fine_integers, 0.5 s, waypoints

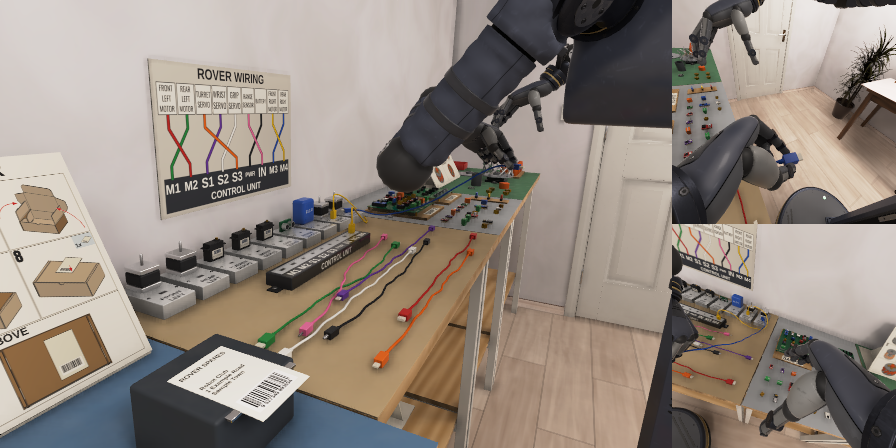R 466 -275 289, -13 31 -94, 92 39 0, 96, tips 15 -12 123, 21 106 124, 4 106 125, -13 107 122, -28 104 102. L 328 -72 214, -67 -19 -72, -27 96 0, 5, tips 15 -32 124, 16 -59 125, 7 -44 65, -10 -42 57, -21 -41 52. Base. Camera -299 825 335, 80 -54 -25, -55 -83 2
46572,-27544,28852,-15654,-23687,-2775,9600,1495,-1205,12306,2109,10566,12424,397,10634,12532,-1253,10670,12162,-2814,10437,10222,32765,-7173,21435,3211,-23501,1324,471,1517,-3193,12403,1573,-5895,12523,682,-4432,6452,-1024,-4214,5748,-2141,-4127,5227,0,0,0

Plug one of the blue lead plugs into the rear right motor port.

46561,-27542,28860,-15657,-23690,-2778,9600,1492,-1200,12307,2112,10562,12425,393,10631,12533,-1256,10666,12164,-2816,10434,10224,26622,-11952,26513,3698,-23301,1572,0,1561,-3768,12217,1606,-5315,12336,666,-4432,6445,-1060,-4267,5730,-2088,-4040,5226,3,1,-1
